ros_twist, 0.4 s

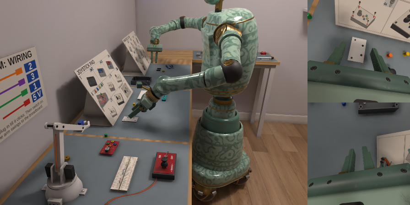R 462 -248 905, 3 38 -92, 100 7 6, 19. L 547 437 843, 72 -8 -69, -12 -99 0, 62. Base. Camera 416 1451 1372, 3 -90 -43, -100 -3 -1

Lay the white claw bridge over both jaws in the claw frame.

right_twist: {linear: {x: 0.000, y: 0.000, z: 0.000}, angular: {x: 0.00, y: 0.00, z: 0.00}}
right_gripper: {position: 0.019}
left_twist: {linear: {x: 0.029, y: -0.005, z: -0.049}, angular: {x: 0.00, y: 0.00, z: -0.02}}
left_gripper: {position: 0.062}
cmd_vel: {linear: {x: 0.000, y: 0.000}, angular: {z: 0.000}}
